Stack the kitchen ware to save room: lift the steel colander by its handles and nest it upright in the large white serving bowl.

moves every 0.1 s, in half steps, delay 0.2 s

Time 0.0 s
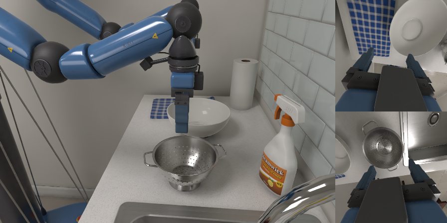C527 R507570379500600500489500401094e430533388 L519568486500600500489500401094e443533495

hold
R498500500500502498500
R498500500498504496495
R496498500495506490500 L498498500
R494498501494510484489 L498498500
R492500501492516481500
R488500501490522479487
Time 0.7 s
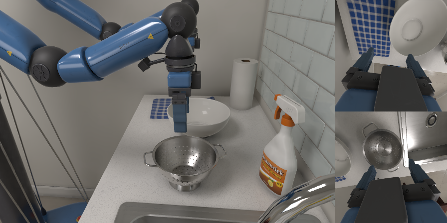C527 R506570379507600497483498401089e427538389 L519568486500600500489500401094e443533495

R482502502490526481500
R478504502489530485491
R476506502489532489500
R474506502489534491491
R472508503487534491500
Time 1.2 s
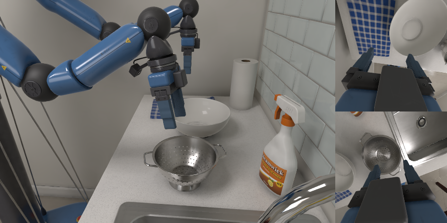C527 R501571379521596483458493410067e417548393 L519568486500600500489500401094e443533495

R470510501487532491492
R470512501487532491500
R472512501487532491491
R472514503487532489500
R472516503487532487490
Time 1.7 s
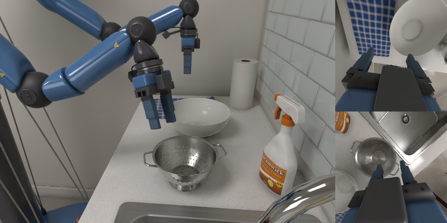C527 R494574380521591465431488429041e409555398 L519568486500600500489500401094e443533495

R474518502487532487500
R474520501487532487490
R474522501485530487500
R474524502485530487494
R478526500487530485500
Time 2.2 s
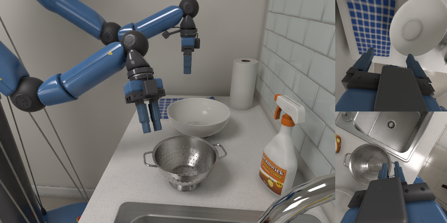C527 R486579380518583447411490455021e401559402 L519568486500600500489500401094e443533495

R480530500487528485500
R482532500487526487500
R488530499491522489500
R494524501493516493500
R496518500496510496500
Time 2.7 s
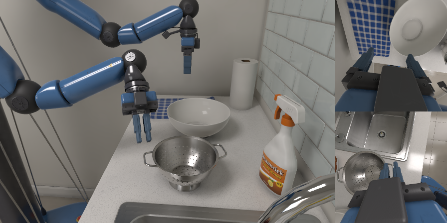C527 R481587380513574433402499480015e397561404 L519568486500600500489500401094e443533495

R498512500
hold
R500500500500500500500
hold
hold
R498504500
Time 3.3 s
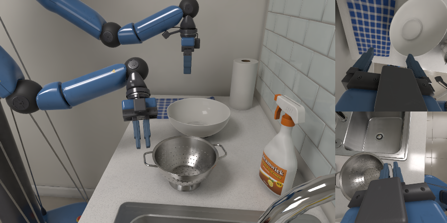C527 R481590380511572431401500485015e397561405 L519568486500600500489500401094e443533495

R498514500
R500526500
R500532500
R498530500
R498526500
R500520500
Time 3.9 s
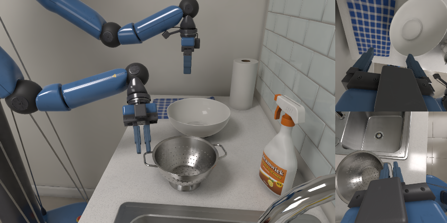C527 R481596380510572431401500485015e396562405 L519568486500600500489500401094e443533495

R500514500
R500508500
hold
hold
R498498500500500500485
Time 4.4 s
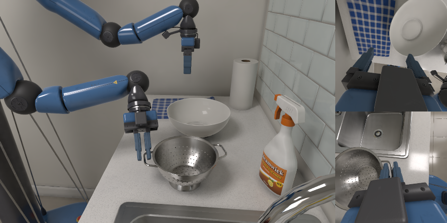C527 R481601380511572431401500484015e396562405 L519568486500600500489500401094e443533495

hold
hold
R500500500
hold
hold
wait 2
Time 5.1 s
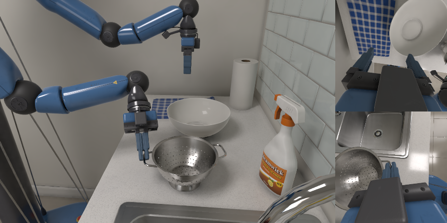C527 R481601380511572431401500484005e396562405 L519568486500600500489500401094e443533495

R500500498 L501500494500500498500
R502500496500496500500 L502500484497502494493
R501500492500492500500 L503500470497506490500
R503500490500490500500 L506500455497508488483
R505500485500486500500 L508500435495508486500
R506500481500482500500 L508504419492510485489
R508500477500478498500 L509508409492514483500
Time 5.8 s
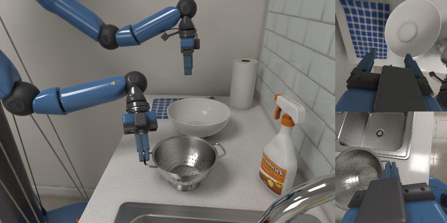C527 R481601379514572432402500479005e394563404 L520568480506600498485499401077e441535493

R508500477500478498500 L511510403492514481489
R508500479500478500500 L512514398492514481500
R510500479500478500500 L510516399492514481489
R512500481500478500500 L511518401492514479500
R514500481498478500500 L513522402490514477487
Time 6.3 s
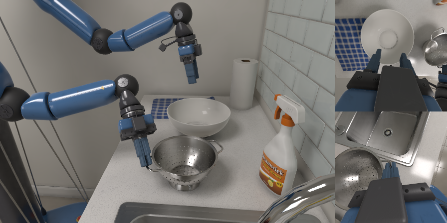C527 R484601373529572437409500458005e387566400 L523571452524596488471496404048e436538481

R516500478498476500500 L513526402490516477500
R516500478500474500500 L511528405490516477486
R518500480500474498500 L509534411490516475500
R520500480500474498500 L510540417489518473500
R520500480500474500500 L508540433489518473500
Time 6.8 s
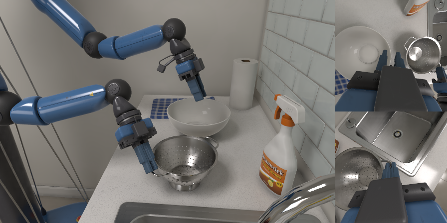C527 R487601368541572445420500440005e384567397 L526577427539589477458495409016e432539474

R521500484500476500500 L508538453490516475500
R517500488500480500500 L505534471492512481500
R513498491500484500500 L505526485494510484500
R509500493500490500500 L504516496495508488500
R506500497500494500500 L500512500497504494500
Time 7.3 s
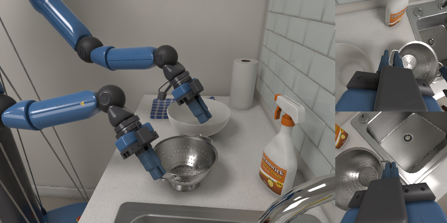C527 R493601363554572456437500423005e382567395 L528588410553576463444499417016e427543471

R502500500 L500506500
hold
hold
L500508502
L500520502
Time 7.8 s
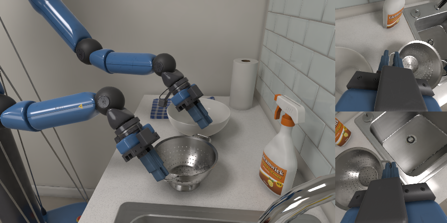C527 R494601362556572459441500419005e382567394 L529591409556572459441500419016e426544472

L498528502
L498528502
L498528500
L500524500
L500518500
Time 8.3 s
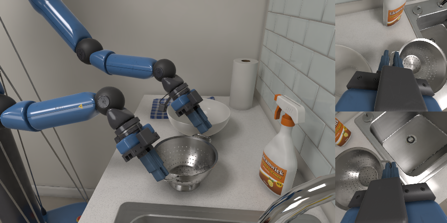C527 R494601362556572459441500419005e382567394 L528597410556572459441500419016e426544472

L500512500
hold
hold
hold
L500500500500500500484
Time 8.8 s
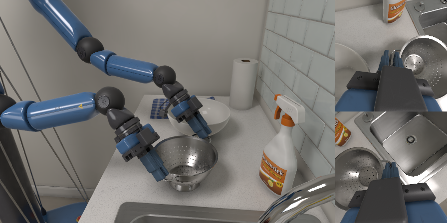C527 R494601362556572459441500419005e382567394 L529600410556572459441500419016e427543472

hold
hold
hold
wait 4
R500492500 L498490500
R500482500 L498482500
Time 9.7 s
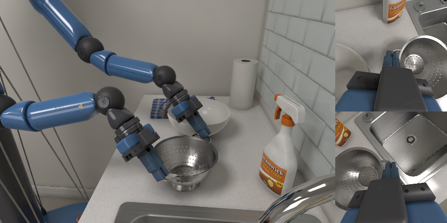C527 R494601362556572459441500419005e382567394 L529601410556572459441500419004e427543472

R500466500 L500466500
R500450502 L500450502
R501432508 L501432508
R502418516 L502420516
R507416535 L509416535
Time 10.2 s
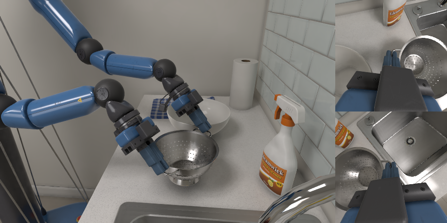C527 R494592362556572459441500419005e384567394 L529592410556572459441500419004e426545473

R516422557 L516424557
R522442578 L522442578
R525462594 L527462594
R528476600 L528478600
R528484602 L528486602
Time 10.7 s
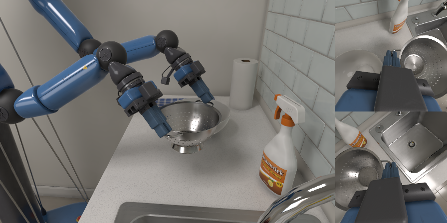C527 R498573377556572459441500419005e394563399 L532572425556572459441500419004e428546480

R526490602 L526490602
R526492600 L526492600
R526494600 L526494600
R526496600 L528496600
R523498594 L525498594
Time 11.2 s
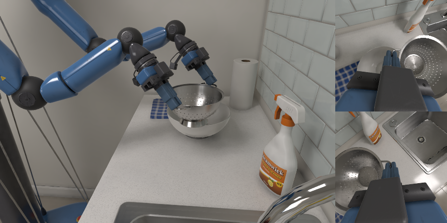C527 R506570405556572459441500419005e403557411 L540569453556572459441500419004e431546493

R520498584 L522500584
R517498569 L519498569
R511498551 L513498551
R507498533 L507498533
R504498520 L504496520
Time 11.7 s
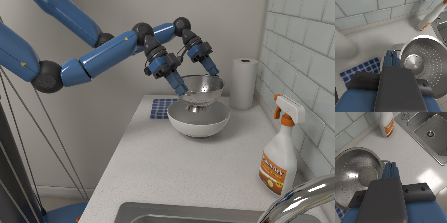C527 R512569427556572459441500419005e409551420 L546569475556572459441500419004e435543501

R501498508 L501496508
hold
hold
hold
R498506500 L500508500
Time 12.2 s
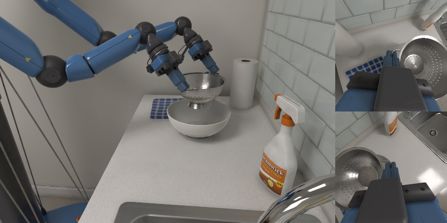C527 R513569432556572459441500419005e411548423 L548569480556572459441500419004e436542504

R498518500 L500518500
R498534500 L498534500
R498550500 L498548500
R498560500 L498560500
R498564500 L498564500
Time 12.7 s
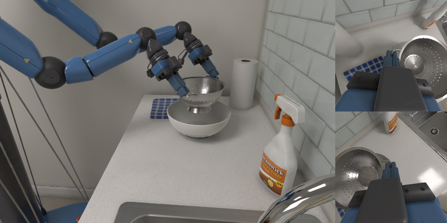C527 R513577432556572459441500419005e410550422 L548577480556572459441500419004e435543504

R498560500 L498560500
R498552500 L498552500
R498542500 L498542500
R498532500 L498532500
R498526500 L498526500
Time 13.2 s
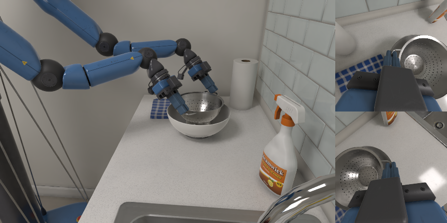C527 R513593432556572459441500419005e408551421 L548593480556572459441500419004e435543504

R498522500 L498522500
R498516500 L498514500
R500510500 L498508500
hold
hold
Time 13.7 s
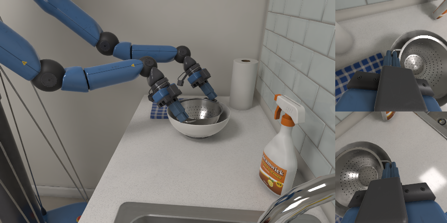C527 R513598432556572459441500419005e408551421 L548598480556572459441500419004e435543504

hold
R500502500500500500510 L500502500500500500510
hold
hold
hold
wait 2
